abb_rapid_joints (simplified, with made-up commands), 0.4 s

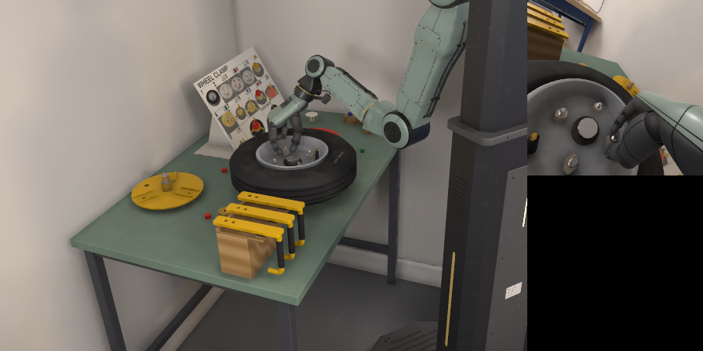R joints -12 13 98 33 -92 -58, 542 216 850, 0 0 -100, 25 97 0, 11, tips 20 35 149, 23 77 150, 8 54 84, -13 50 74. Torso joints 669. Base. Camera -956 907 1647, 82 -33 -47, -42 -91 -8
MoveAbsJ [-11.5,12.8,97.7,32.9,-92.0,-57.5], v10, fine, tool0;
g_MoveTo 11.5;
Set_thumb [19.7,35.2,148.5];
Set_index [23.1,77.1,150.0];
Set_middle [8.3,54.3,83.8];
Set_ring [-13.5,50.3,74.3];
Set_torso [668.6];
Set_base [0.0,0.0,0.0];

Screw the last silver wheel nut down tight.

g_MoveTo 0.0;
Set_thumb [7.7,47.6,148.6];
Set_index [34.1,65.8,149.4];
Set_middle [8.3,54.2,83.4];
Set_ring [-13.5,50.3,74.4];
